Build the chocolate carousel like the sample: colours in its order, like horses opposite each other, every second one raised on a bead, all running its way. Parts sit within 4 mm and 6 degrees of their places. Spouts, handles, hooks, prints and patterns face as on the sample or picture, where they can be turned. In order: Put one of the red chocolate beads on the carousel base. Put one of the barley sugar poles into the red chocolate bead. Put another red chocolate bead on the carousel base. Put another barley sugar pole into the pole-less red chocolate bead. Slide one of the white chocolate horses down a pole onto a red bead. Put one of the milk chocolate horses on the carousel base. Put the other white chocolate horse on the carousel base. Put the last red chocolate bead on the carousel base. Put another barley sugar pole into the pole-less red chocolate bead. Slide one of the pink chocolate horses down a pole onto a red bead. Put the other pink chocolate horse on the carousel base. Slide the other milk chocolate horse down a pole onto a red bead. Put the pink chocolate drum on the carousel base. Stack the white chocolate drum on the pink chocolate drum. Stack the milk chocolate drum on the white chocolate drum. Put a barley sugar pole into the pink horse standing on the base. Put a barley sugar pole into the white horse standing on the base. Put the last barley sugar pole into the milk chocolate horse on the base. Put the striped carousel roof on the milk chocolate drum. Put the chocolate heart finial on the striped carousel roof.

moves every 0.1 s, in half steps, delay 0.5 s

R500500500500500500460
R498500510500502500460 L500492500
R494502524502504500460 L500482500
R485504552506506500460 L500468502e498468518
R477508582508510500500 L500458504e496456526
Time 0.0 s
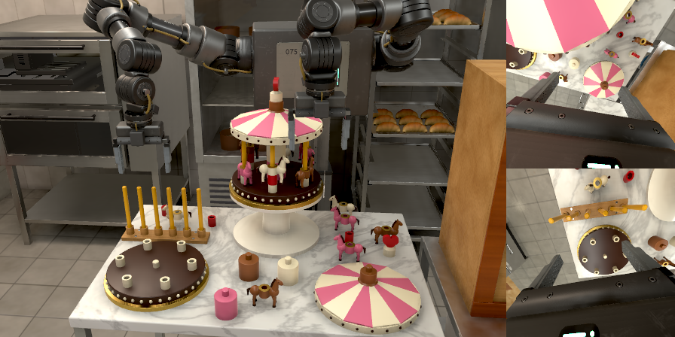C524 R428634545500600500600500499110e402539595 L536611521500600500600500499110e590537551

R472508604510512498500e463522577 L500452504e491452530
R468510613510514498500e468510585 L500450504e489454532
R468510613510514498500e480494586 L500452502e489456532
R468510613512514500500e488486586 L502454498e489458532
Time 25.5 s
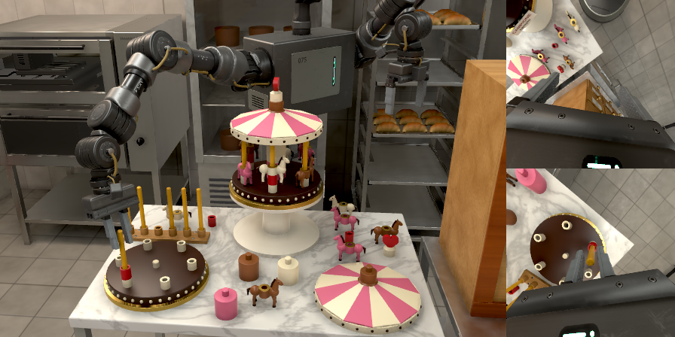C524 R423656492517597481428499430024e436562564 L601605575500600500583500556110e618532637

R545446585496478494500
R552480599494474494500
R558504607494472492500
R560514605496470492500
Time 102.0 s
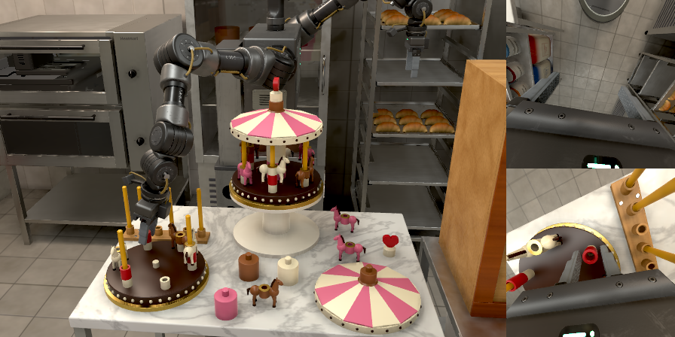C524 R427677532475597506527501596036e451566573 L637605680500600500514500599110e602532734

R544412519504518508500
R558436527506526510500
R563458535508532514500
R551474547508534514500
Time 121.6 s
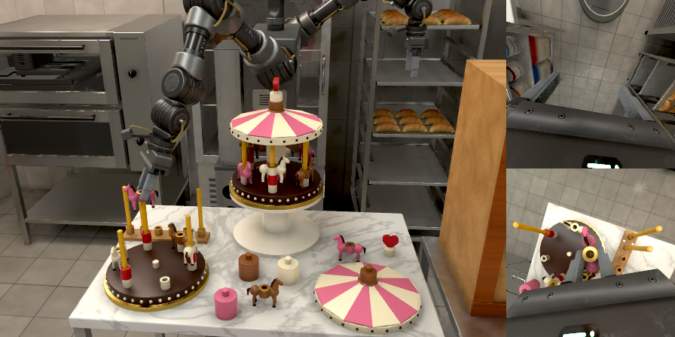C524 R427647532462591482457500590025e472531577 L637605680500600500514500599110e602532734

R500544502
R500526502
R500510502
hold
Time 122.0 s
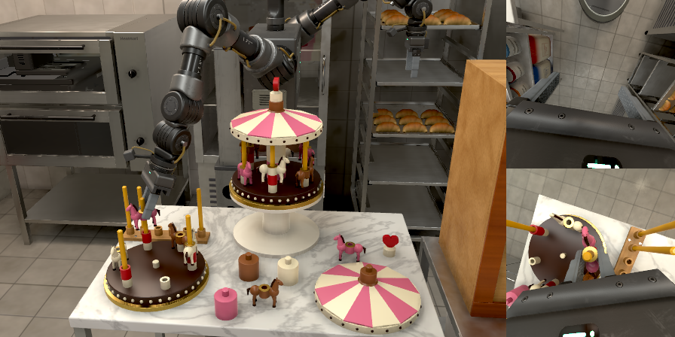C524 R427661532462591482457500590025e469541572 L637605680500600500514500599110e602532734

R502502502
hold
hold
R500502500500500500513
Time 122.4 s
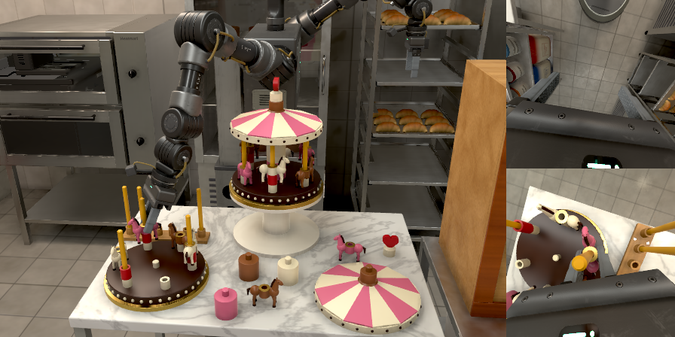C524 R427669532461590482457500590025e467549568 L637605680500600500514500599110e602532734

hold
hold
hold
hold
hold
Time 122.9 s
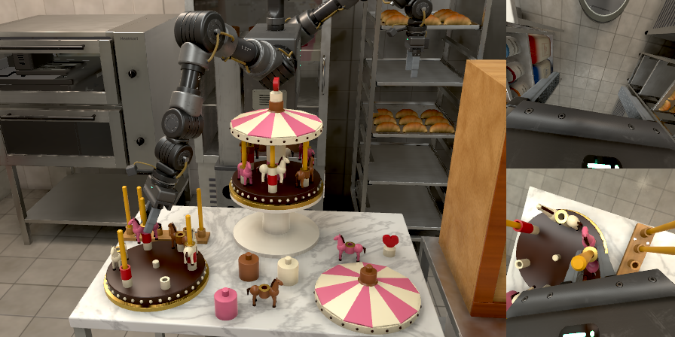C524 R427670532461590482457500590025e467549568 L637605680500600500514500599110e602532734

R500482500500500500506
R500460500
R500428502
R500402502
R506386498500496498500
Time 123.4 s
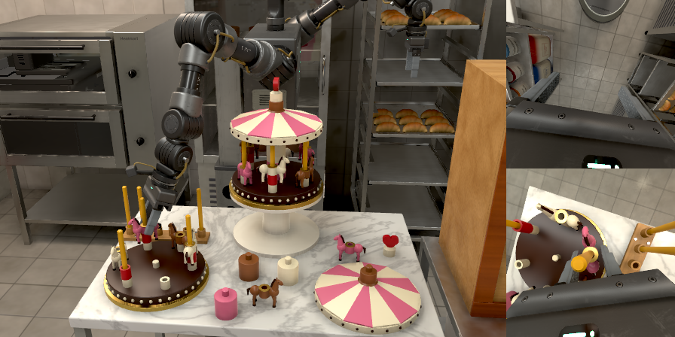C524 R427670532461590482457500590038e467549567 L637605680500600500514500599110e602532734

R516388494500492496500
R538410483502480494500
R559440469504470494500e546454515
R571474461506462492500e550476491
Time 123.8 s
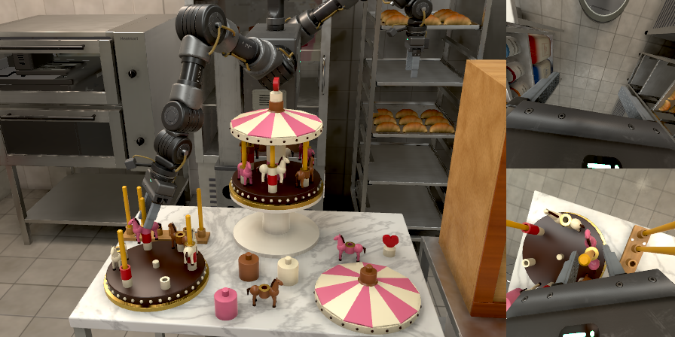C524 R427663532461590482457500590044e468544570 L637605680500600500514500599110e602532734

R575502461508460492500e538494483
R575516463508460490500e520504482
R575518463506460490500
R573516465506462492500
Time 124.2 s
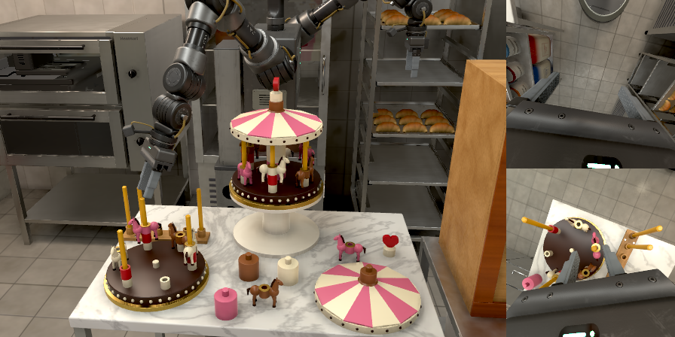C524 R430641531464591480451501587044e474528579 L637605681500600500514500599110e602532734

R573516467508462494500
R577516465508460494500
R577518465508460494500
R577518465508460494500
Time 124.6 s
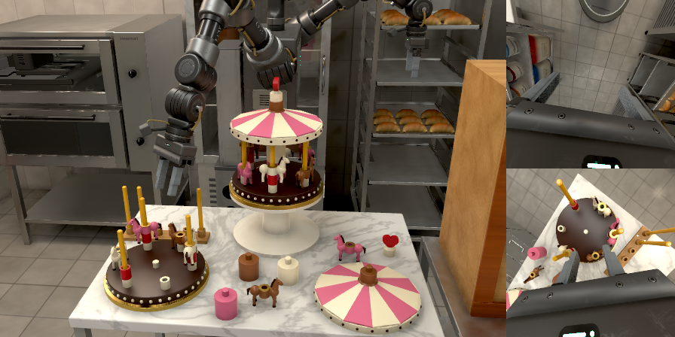C524 R446639523475594476430499571044e482525577 L637605680500600500514500599110e602532734

R575516467510460496500
R572516473510460496500
R572516477510460496500
R574516481510462498500
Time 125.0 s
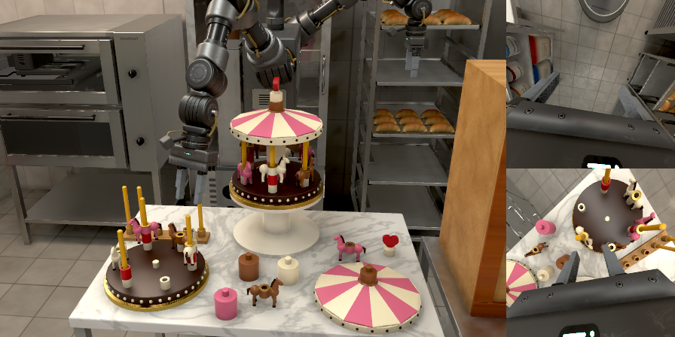C524 R461642517486596476413500549044e486527573 L637605681500600500514500599110e602532734

R574516485510462498500
R574516491510460498500
R574516495510460500500
R574516499510460502500
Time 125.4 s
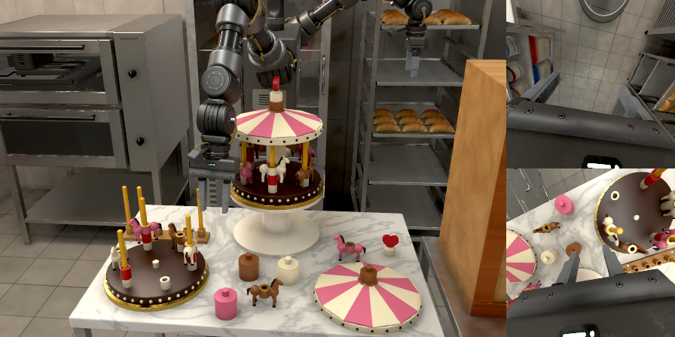C524 R476646510495598481403500523044e491531568 L637605680500600500514500599110e602532734

R574516503510460502500
R574516509510460502500
R574516513510462502500
R574514517510462502500
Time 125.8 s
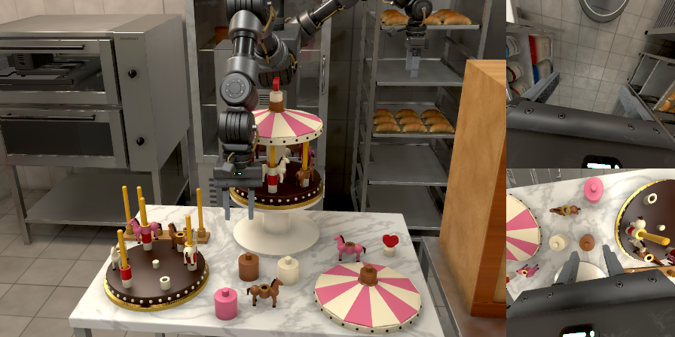C524 R491649508501599487400500495044e498534563 L637605680500600500514500599110e602532734

R574514521508460504500
R572516525508460504500
R574516527508460504500
R574514527508462506500
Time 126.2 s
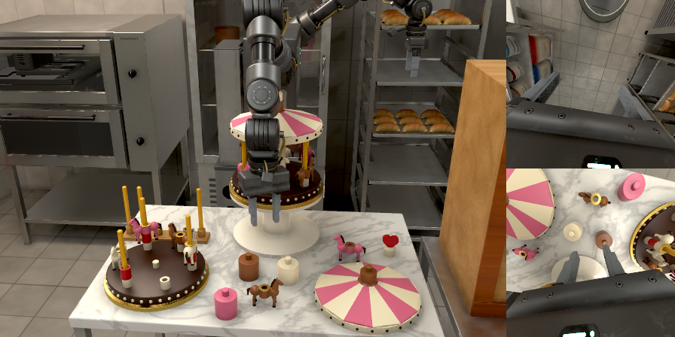C524 R506653508501600495406500467044e507537560 L637605680500600500514500599110e602532734

R574514527508462506500
R572516527508460508500
R572516527508460508500
R572514527506462508500
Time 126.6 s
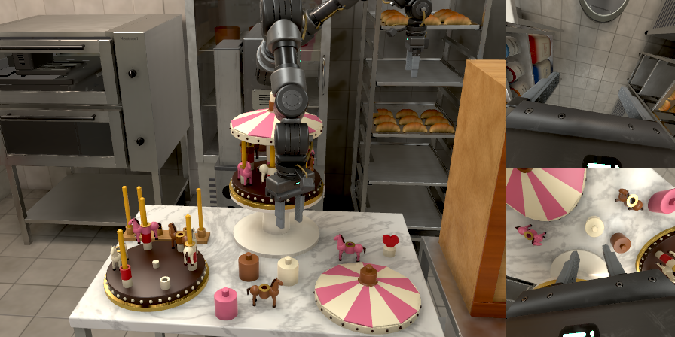C524 R521656513499600501418500442044e518538558 L637605680500600500514500599110e602532734

R574514525506462508500
R572518525504460508500
R568520523504462508500
R558528519504468506500
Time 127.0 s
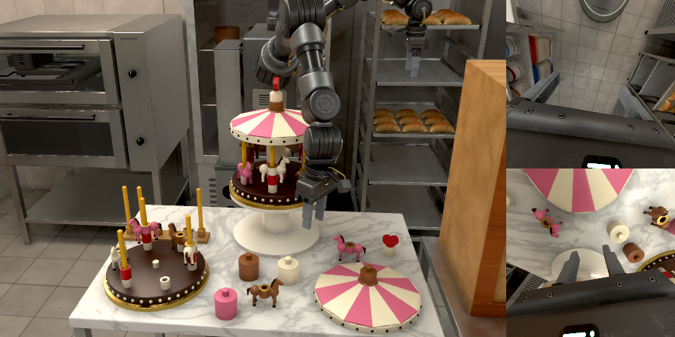C524 R536659519493600505438500422044e531540558 L637605680500600500514500599110e602532734

R544534515502476506500
R526534508500486504500e522528496
R512524504500494500500e500520490
R502512502e492510490
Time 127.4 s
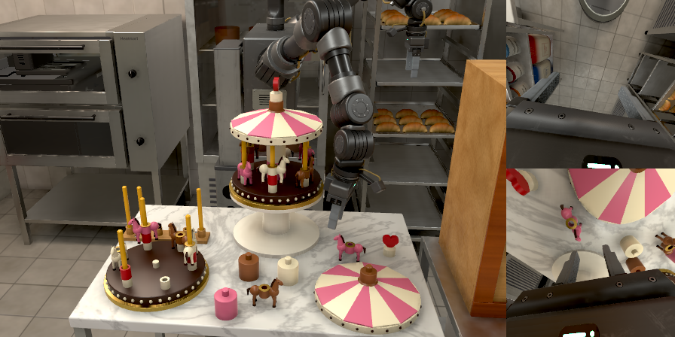C524 R551663524485599506461500408044e546543561 L637605680500600500514500599110e602532734

hold
R498500502500500500500
hold
hold
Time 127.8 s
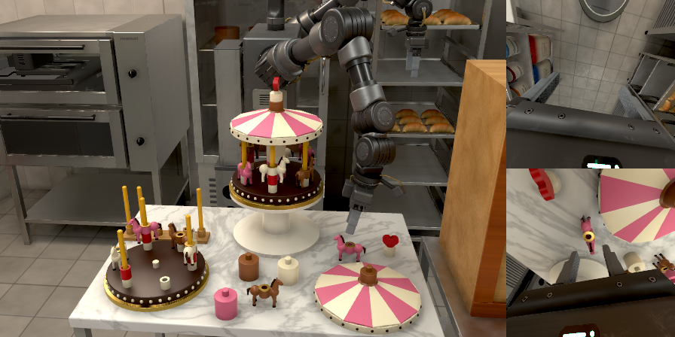C524 R560669528479598504479500402044e557549562 L637605680500600500514500599110e602532734

hold
R500514498
R500530498
R500552500
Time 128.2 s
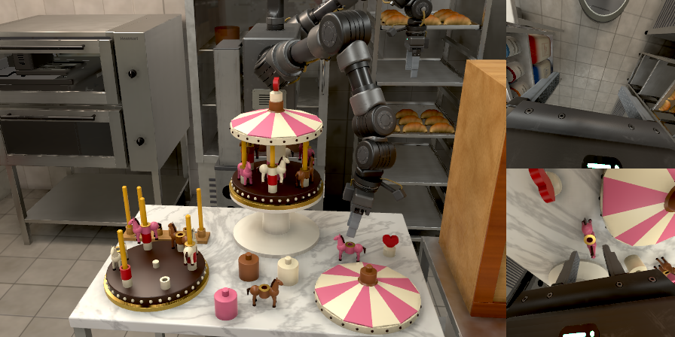C524 R560671528480598505479500402044e556550561 L637605680500600500514500599110e602532734

R500562500
R498554500
R500534500
R500516502498498498500
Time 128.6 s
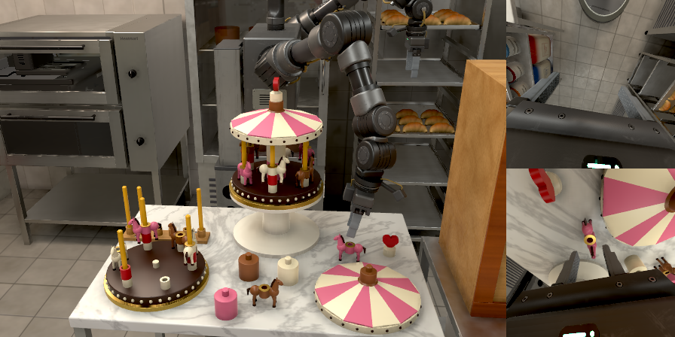C524 R560672528479598504479500402044e556551561 L637605680500600500514500599110e602532734

hold
hold
R500498500500500500479
hold
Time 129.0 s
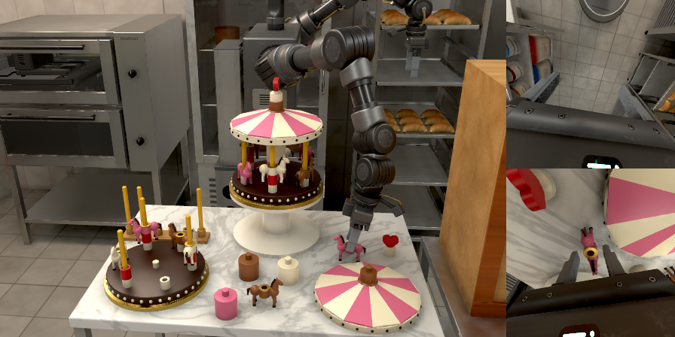C524 R560683527479598505479500402044e558560558 L637605680500600500514500599110e602532734

hold
R500500500
hold
hold
